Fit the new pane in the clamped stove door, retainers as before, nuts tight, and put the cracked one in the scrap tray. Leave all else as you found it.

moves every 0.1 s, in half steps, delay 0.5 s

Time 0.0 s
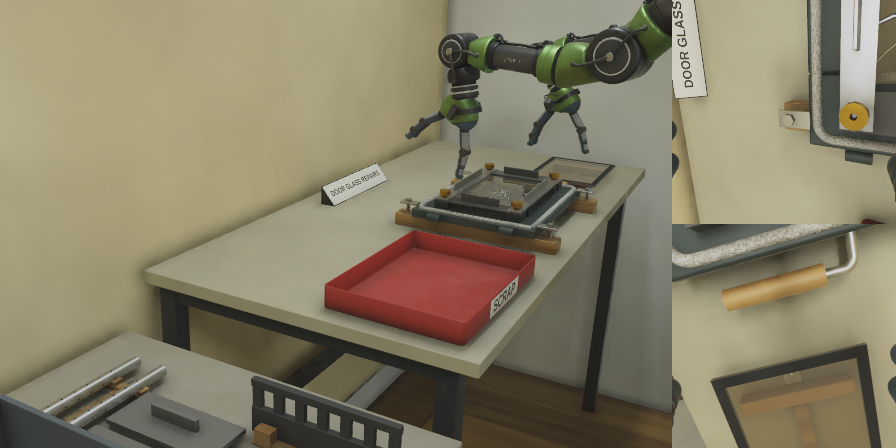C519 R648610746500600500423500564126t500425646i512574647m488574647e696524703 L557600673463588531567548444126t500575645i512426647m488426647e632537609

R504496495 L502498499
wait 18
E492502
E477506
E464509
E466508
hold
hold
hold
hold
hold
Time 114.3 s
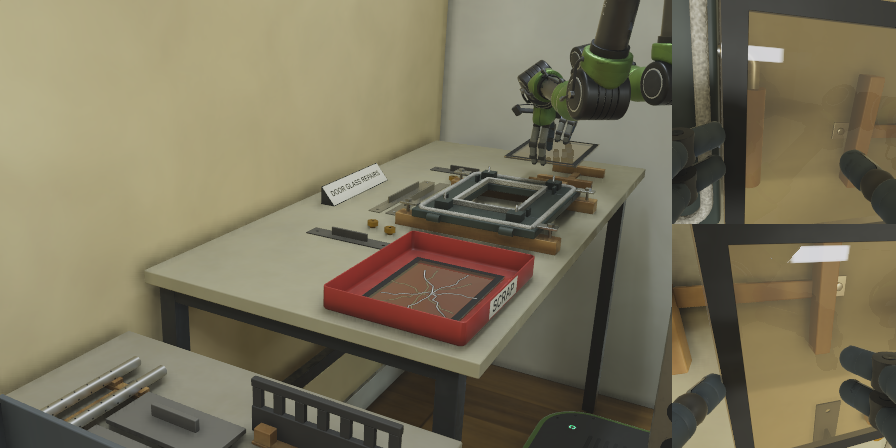C519 R659614779475596488458478412070t500456645i512543647m488542647e694561689 L633614737512597519550478583071t500544645i512456647m488456647e629560626

R417500379t500527496 L428490404
R421500377 L433492400m500522496
R424500375 L436494398
R428500373 L441494395i500524496
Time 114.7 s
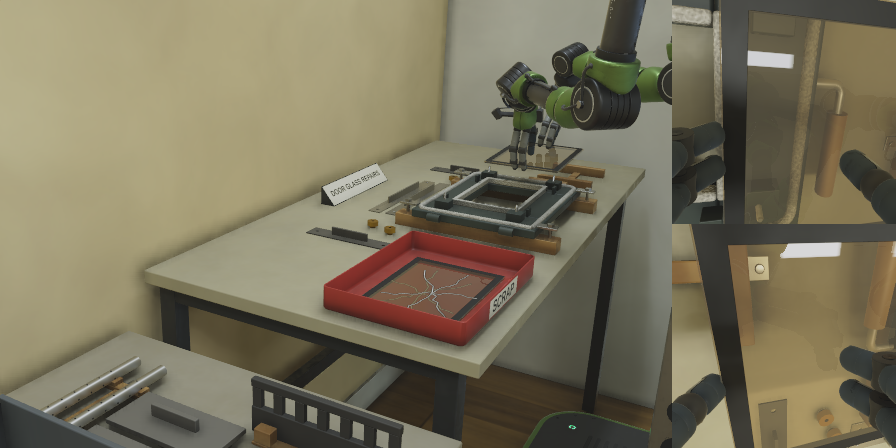C519 R645614765475596488457478412070t500455645i512543647m488542647e700560685 L619614723512597519550478583071t500544645i512456647m488456647e629561616

R431500371 L443494394
R433502374 L447496397
R437504381 L451502403i500525496m500523497
R444510396 L459508417
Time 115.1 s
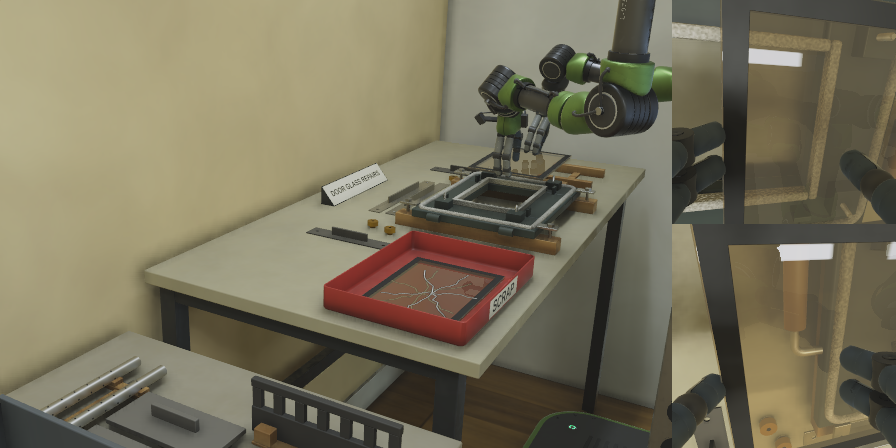C519 R632614746475596488457478412070t500455645i512543647m488542647e708559687 L606614704512597519550477583071t500544645i512456647m488456647e633562605

R453516414t500528496 L468514435
R463520438 L480518459
R472520458 L489520478
R481514472 L499516494
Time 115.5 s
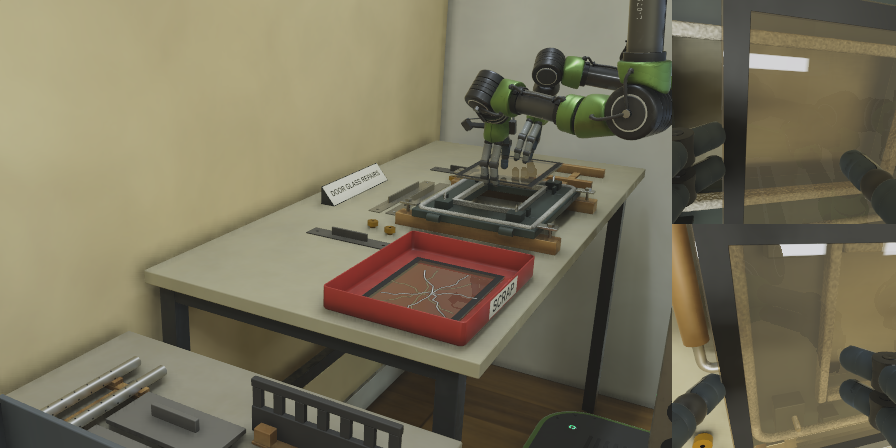C519 R621615726475596489457478412070t500455645i512543647m488542647e711559695 L595614684512597519550477583071t500544645i512456646m488456646e640561599

R486508481 L504510502
R489502486 Li500525496
Lm500524497
Rt500529496
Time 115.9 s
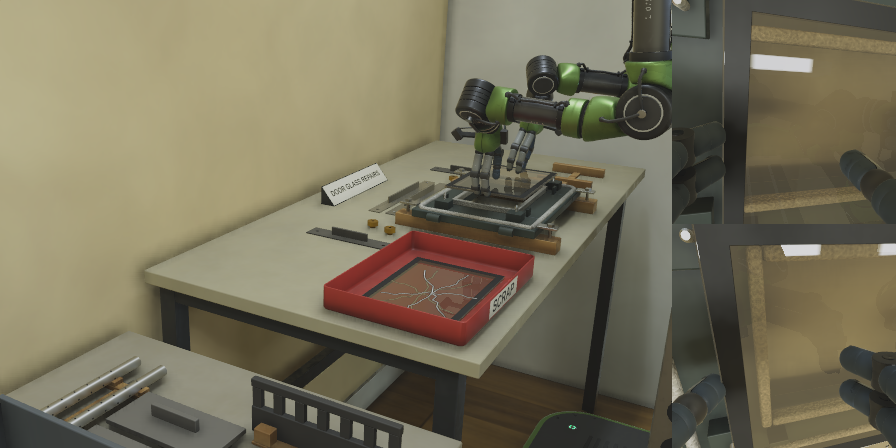C519 R614619714475596488457478412070t500455645i512543647m488542647e707560701 L588618672512597519550477583071t500544645i512456646m488456646e644561599

hold
L510496508
hold
R493496488t500530495 L511500507i500526496
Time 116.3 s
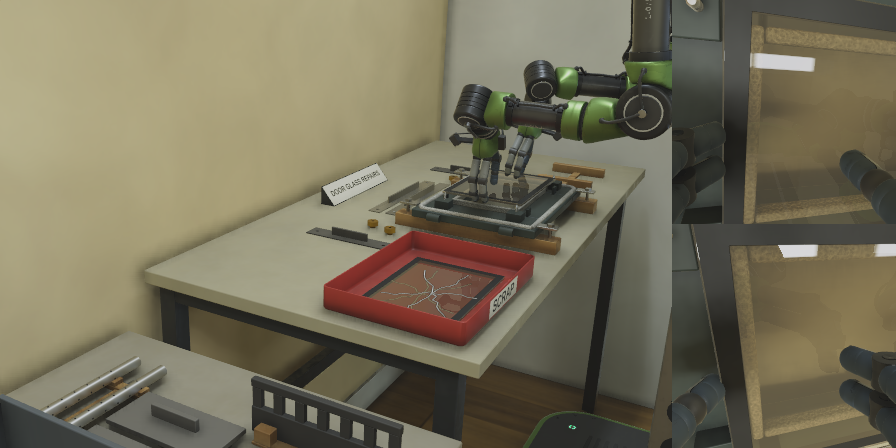C519 R614621713475596488457478412070t500455646i512543647m488542647e706560701 L587620671512597519550478584071t500544645i512457646m488456646e644561599

R494498487 L513502506
R493502485 L513504506503498498500
R492504486 L513504506m500524497
R490506487 L509506506
R490506487 L510506508
R490506487 L508508509
R491506489 L508508509
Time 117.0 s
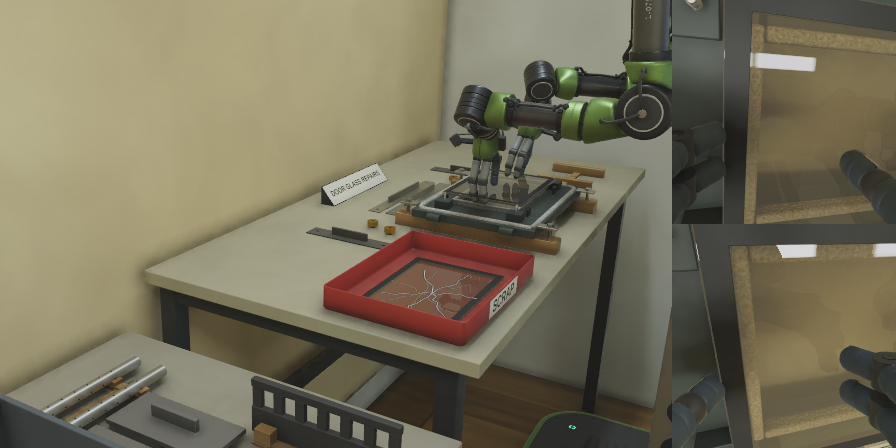C519 R614621713475596488457478412070t500455646i512543647m488542647e707560701 L587620671512597519550478584070t500544645i512457646m488457646e644561599

Rt500531495 Lm500525497
R490500487
hold
R490496487t500531494
